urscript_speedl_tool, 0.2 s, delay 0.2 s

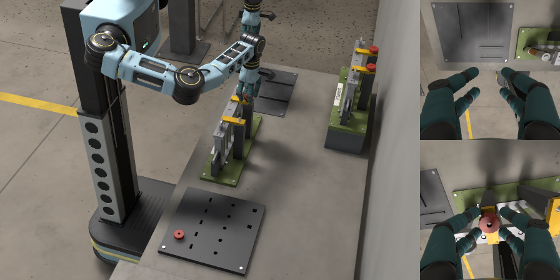R 141 1123 1446, 0 100 -1, -43 -1 -90, 28, tips 19 -22 131, 19 22 131, -19 22 131, -19 -22 131. L 159 1055 1716, 0 100 0, -31 0 -95, 33, tips 19 24 131, 19 -25 131, -19 -24 131, -19 24 131. Base. Camera 1319, 0 68 73, 100 0 0

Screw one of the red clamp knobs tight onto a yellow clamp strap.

speedl(in_tool([-0.004, 0.002, -0.001, -0.02, 0.00, -2.22]), a=5) # right
rq_move(192) # right
set_thumb([0.000, 0.000, 0.000]) # right
set_index([0.000, 0.000, 0.000]) # right
set_middle([0.000, 0.000, 0.000]) # right
set_ring([0.000, 0.000, 0.000]) # right
speedl(in_tool([0.000, 0.000, 0.000, 0.00, 0.00, 0.00]), a=5) # left
rq_move(181) # left
set_thumb([0.000, 0.000, 0.000]) # left
set_index([0.000, 0.000, 0.000]) # left
set_middle([0.000, 0.000, 0.000]) # left
set_ring([0.000, 0.000, 0.000]) # left
set_base([0.000, 0.000, 0.00])
